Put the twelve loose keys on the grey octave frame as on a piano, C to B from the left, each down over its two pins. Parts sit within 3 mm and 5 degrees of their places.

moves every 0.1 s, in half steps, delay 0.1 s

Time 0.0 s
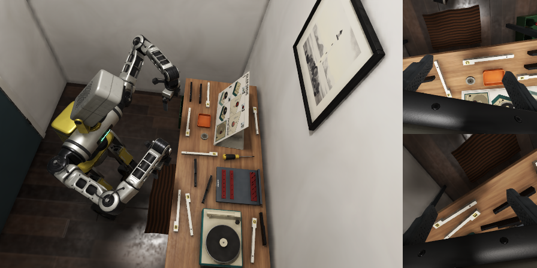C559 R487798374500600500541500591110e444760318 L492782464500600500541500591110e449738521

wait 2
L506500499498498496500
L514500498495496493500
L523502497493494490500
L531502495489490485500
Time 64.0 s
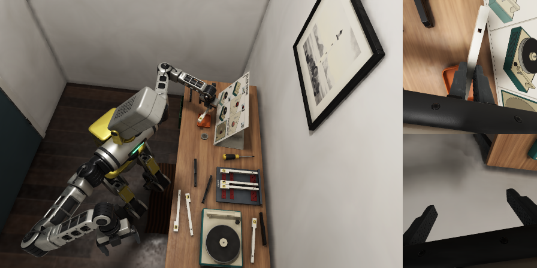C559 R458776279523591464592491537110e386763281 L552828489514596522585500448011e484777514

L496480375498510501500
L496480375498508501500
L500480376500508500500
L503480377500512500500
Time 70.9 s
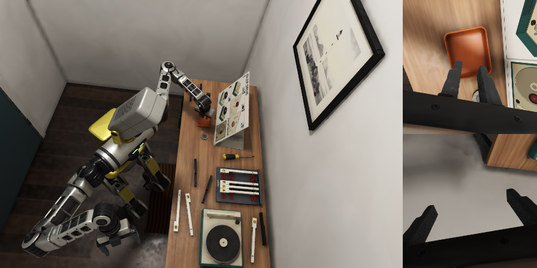C559 R458776279523591464592491537110e386763281 L542834485510597522591500459025e475773514

L463510614501468502500e424500491
L463506614501470502500e434500489
L464502612502474499500e449498487
L468496597502480499500e459490492
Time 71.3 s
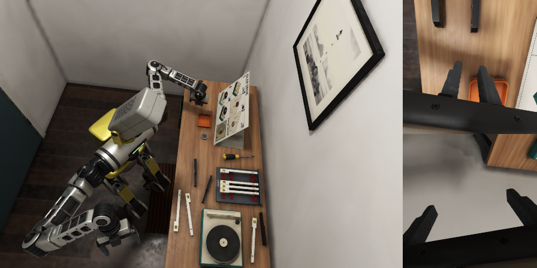C559 R458776279523591464592491537110e386763281 L533836511504597524598501482025e459773512

L474492581500484500500e482434493
L477488573500486500500e509378490
L474484577502488499500e528360479
L473482579502490499500e535382474
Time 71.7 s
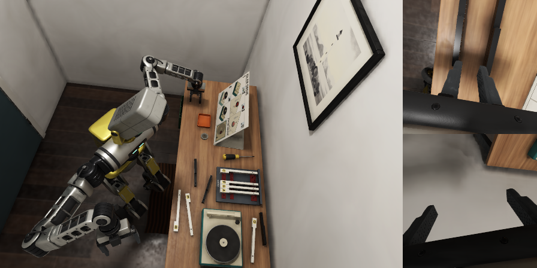C559 R458776279523591464592491537110e386763281 L527834529501597524600501494025e460751509

L476488571502494499500e523438483
L482502558502496499500
L487516536
L495522513
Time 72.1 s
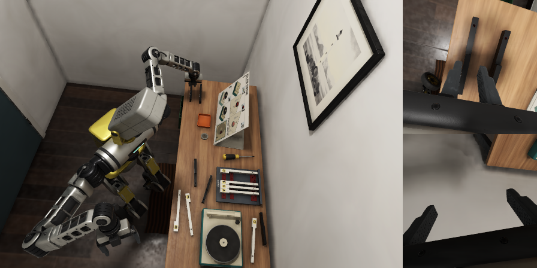C559 R458776279523591464592491537110e386763281 L522833544500597525600500499025e463745507

L498516501
hold
hold
L502514499
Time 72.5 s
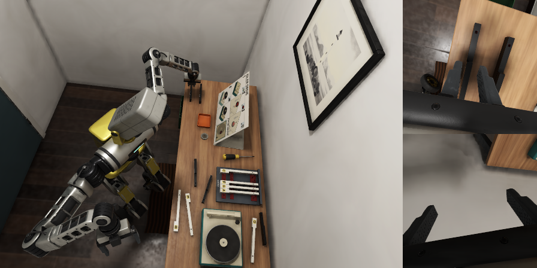C559 R458776279523591464592491537110e386763281 L522835544500597525600500499025e464745508

L504530498
L503538497e520506506
L501538497e528496503
L498530501e523498503
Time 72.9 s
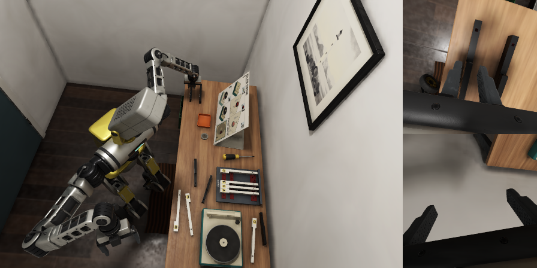C559 R458776279523591464592491537110e386763281 L522843544500597525600500499025e468746509

L500520500
L500510500
L500504500
hold
